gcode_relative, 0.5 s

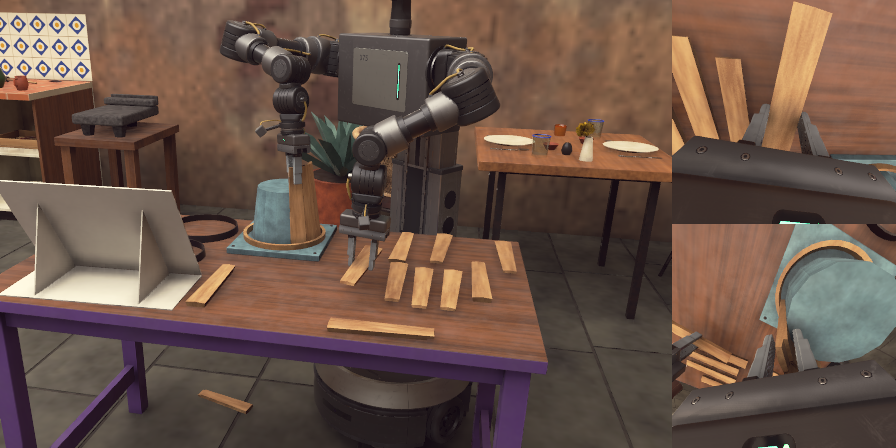R 461 13 945, 4 12 -99, -26 -96 -13, 26. L 507 317 811, 1 -6 -100, 47 -88 6, 39. Base. Camera 1495 1272 1380, -65 -69 -33, -73 68 2

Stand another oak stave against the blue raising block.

T1 G91 G1 X-0.9 Y-2.2 Z36.8
T2 G91 G1 X-23.4 Y-62.9 Z45.9 A-13.7 B-13.2 C-34.4 S29.8
